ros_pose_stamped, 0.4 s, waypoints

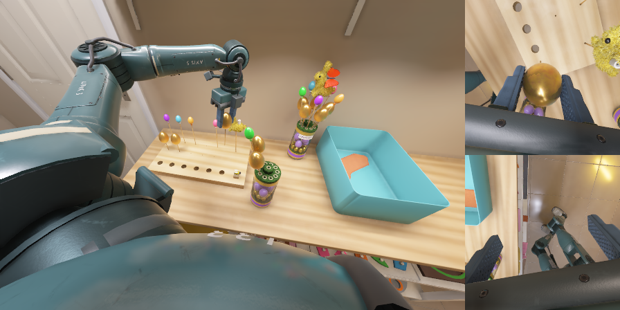R 409 -377 484, -1 0 -100, -70 -72 1, 110. L 458 356 281, -9 13 -99, 98 -16 -11, 44. Base. Head 37 46. Camera 94 49 600, 56 42 -72, 60 -80 0
right_pose: {position: {x: 0.4091, y: -0.3775, z: 0.4843}, orientation: {x: 0.926, y: -0.377, z: -0.002, w: 0.003}}
right_gripper: {position: 0.1100}
left_pose: {position: {x: 0.4584, y: 0.3556, z: 0.2814}, orientation: {x: -0.762, y: -0.642, z: -0.007, w: 0.077}}
left_gripper: {position: 0.0442}
base: {forward: 0.0000, left: 0.0000, turn_left: 0.000}
head: {pan: 0.647, tilt: 0.801}

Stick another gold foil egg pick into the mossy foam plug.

right_pose: {position: {x: 0.4093, y: -0.3772, z: 0.4842}, orientation: {x: 0.926, y: -0.377, z: -0.003, w: 0.002}}
left_pose: {position: {x: 0.4882, y: 0.2140, z: 0.3177}, orientation: {x: -0.763, y: -0.639, z: 0.027, w: 0.098}}
left_gripper: {position: 0.0395}
base: {forward: -0.0001, left: -0.0001, turn_left: 0.000}
